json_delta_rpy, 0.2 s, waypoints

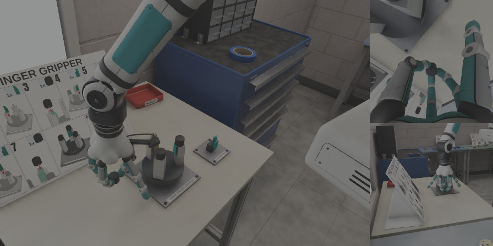R 498 392 75, 0 0 -100, -5 100 0, 19, tips 0 -16 145, 97 -32 142, 11 15 146, -10 15 146, -98 -32 142. Base. Camera 45 566 616, 61 -52 -60, -59 -80 9

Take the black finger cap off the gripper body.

{"arm": {"position": {"x": -2.6, "y": 10.6, "z": -33.4}, "rotation": {"roll": 0.4, "pitch": -0.2, "yaw": 0.1}, "grip": 0.03, "thumb": {"thumb_x": 0.0, "thumb_y": 25.7, "thumb_z": -19.1}, "index": {"index_x": -0.1, "index_y": 0.1, "index_z": 0.1}, "middle": {"middle_x": -17.2, "middle_y": -22.7, "middle_z": -18.5}, "ring": {"ring_x": 16.9, "ring_y": -23.0, "ring_z": -18.5}, "little": {"little_x": -2.2, "little_y": -0.7, "little_z": -1.5}}, "base": {"forward": -0.2, "left": -0.2, "turn_left": 0.0}}
